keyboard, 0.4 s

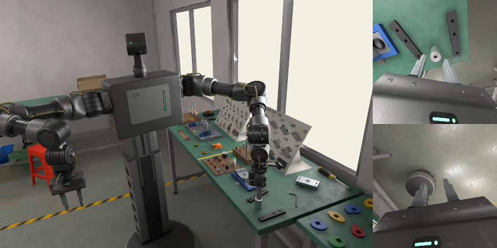R -457 593 778, 0 100 0, -94 0 -35, 41. L 272 726 959, 0 100 0, -17 0 -99, 43. Base. Camera 810, -3 36 93, 100 7 0

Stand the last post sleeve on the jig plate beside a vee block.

L> d1 f30 s3
